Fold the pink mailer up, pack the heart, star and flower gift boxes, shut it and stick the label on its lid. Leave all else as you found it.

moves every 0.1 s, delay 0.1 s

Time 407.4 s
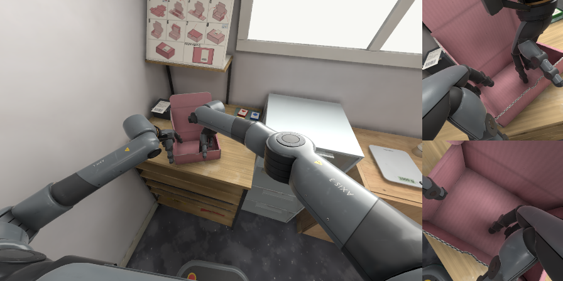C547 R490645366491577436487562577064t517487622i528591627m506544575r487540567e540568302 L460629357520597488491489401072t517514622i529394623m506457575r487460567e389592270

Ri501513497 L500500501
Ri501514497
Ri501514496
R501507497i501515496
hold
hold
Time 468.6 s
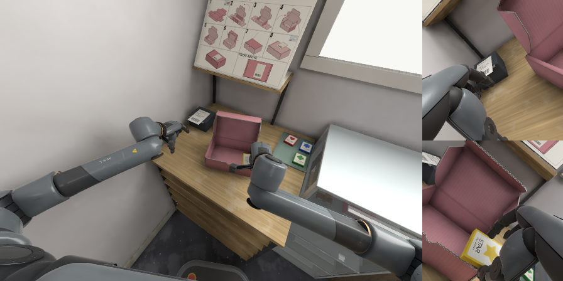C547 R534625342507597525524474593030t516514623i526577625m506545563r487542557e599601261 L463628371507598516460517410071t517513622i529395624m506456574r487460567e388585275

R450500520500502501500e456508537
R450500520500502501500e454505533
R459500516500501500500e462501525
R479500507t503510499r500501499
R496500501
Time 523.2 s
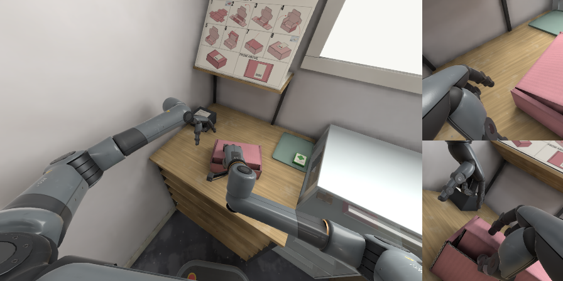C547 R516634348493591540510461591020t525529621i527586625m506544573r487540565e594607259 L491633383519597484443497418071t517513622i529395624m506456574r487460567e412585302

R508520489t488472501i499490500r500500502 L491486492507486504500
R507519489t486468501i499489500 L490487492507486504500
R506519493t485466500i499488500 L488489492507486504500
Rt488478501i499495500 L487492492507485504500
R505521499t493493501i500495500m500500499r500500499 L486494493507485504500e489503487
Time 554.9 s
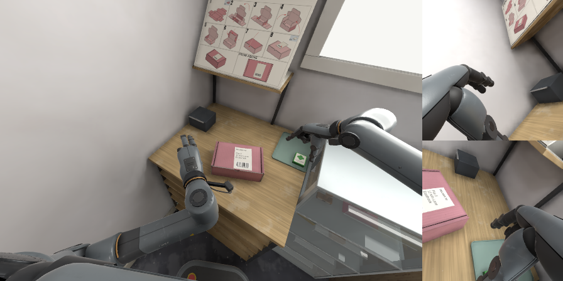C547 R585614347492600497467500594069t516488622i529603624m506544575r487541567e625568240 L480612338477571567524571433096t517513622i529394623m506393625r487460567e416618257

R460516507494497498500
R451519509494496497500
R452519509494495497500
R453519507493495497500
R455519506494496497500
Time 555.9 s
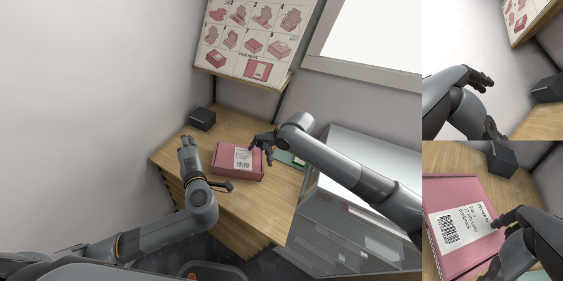C547 R551633352500598480458518589069t516488622i529603624m506544575r487541567e611584264 L480612338477571567524571433096t517513622i529394623m506393625r487460567e416618257

R483504503i500503499
R479504503
R479503503i500504499
R479503503i500503499 L500500501
R480503502
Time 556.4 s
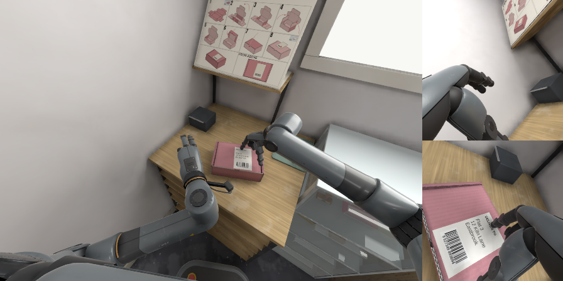C547 R541633354499598482458516589070t516488622i529605624m506544575r487541567e605587269 L480612338477571567524571433096t517513622i529394623m506393625r487460567e416618257

R486503495
R493502487i500502499
R496502482
R497501482
R497501483i500499500e506498493
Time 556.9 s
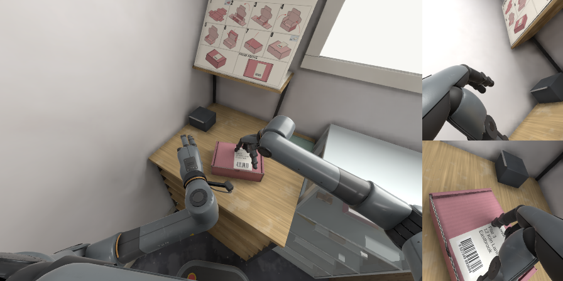C547 R536634348499598482458516589071t516488622i529606623m506544575r487541567e606589267 L480612338477571567524571433096t517513622i529394623m506393625r487460567e416618257

R497502483
R497502484
R498502484
R498501484
R498501485
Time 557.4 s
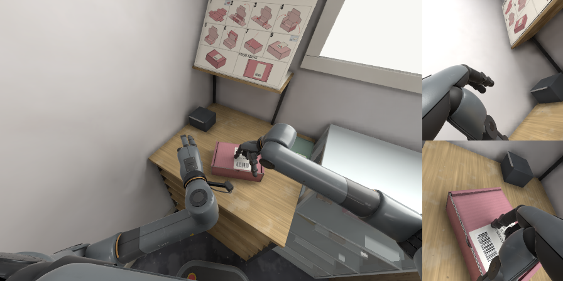C547 R534634340500598482458516589070t516488622i529604624m506544575r487541567e608589263 L480612338477571567524571433096t517513622i529394623m506393625r487460567e416618257

R498499490i500503499
R500494495
R504486499
R509478502i500501500
R516474503
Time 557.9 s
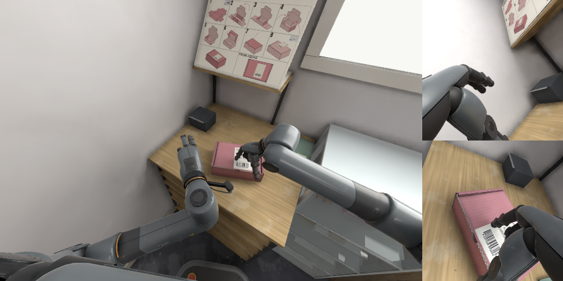C547 R536628337500598481458517589071t516488622i529606624m506544575r487541567e611586262 L480612338477571567524571433096t517513622i529394623m506393625r487460567e416618257

R523474504501501501500
R534480506503502502500
R544487508504503502500
R549491509504503502500
R550492509505503502500
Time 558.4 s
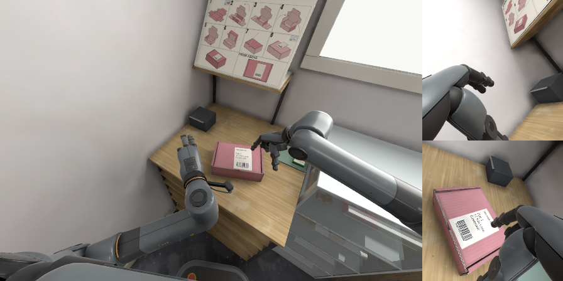C547 R555619341496599487461511591070t516488622i529605624m506544575r487541567e619578252 L480612338477571567524571433096t517513622i529394623m506393625r487460567e416618257

R550493509505503502500
R549493508505503501500
R550492509505504501500
R546493508504503502500
R528496505503502501500
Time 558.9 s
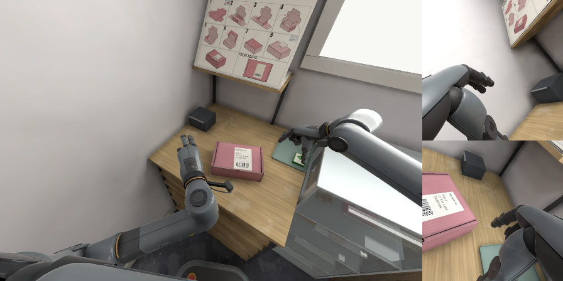C547 R582615346492600496466501594070t516488622i529605624m506544575r487541567e624570241 L480612338477571567524571433096t517513622i529394623m506393625r487460567e416618257

R510498502501501500500
hold
R499500500
hold
hold
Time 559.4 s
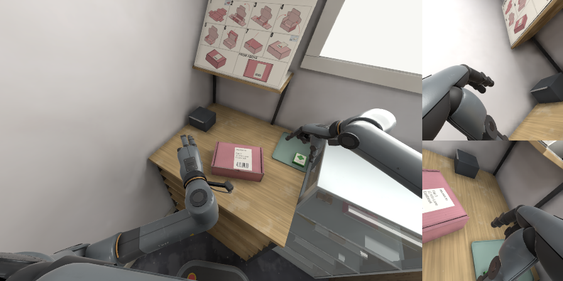C547 R585615347492600497467500594070t516488622i529605624m506544575r487541567e625570240 L480612338477571567524571433096t517513622i529394623m506393625r487460567e416618257

hold
hold
hold
hold
hold
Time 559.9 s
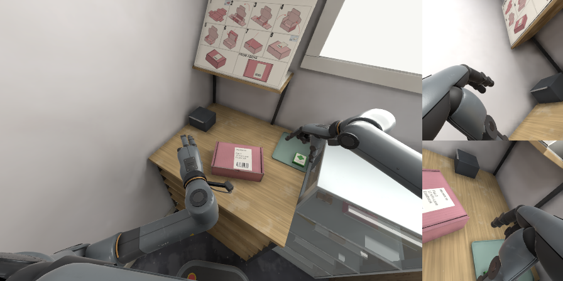C547 R584615347492600497467500594070t516488622i529605624m506544575r487541567e625570240 L480612338477571567524571433096t517513622i529394623m506393625r487460567e416618257

hold
hold
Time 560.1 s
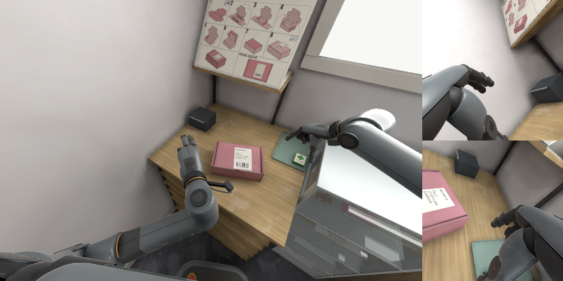C547 R584615347492600497467500594070t516488622i529605624m506544575r487541567e625570240 L480612338477571567524571433096t517513622i529394623m506393625r487460567e416618257

hold
hold
hold
hold
hold
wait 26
done
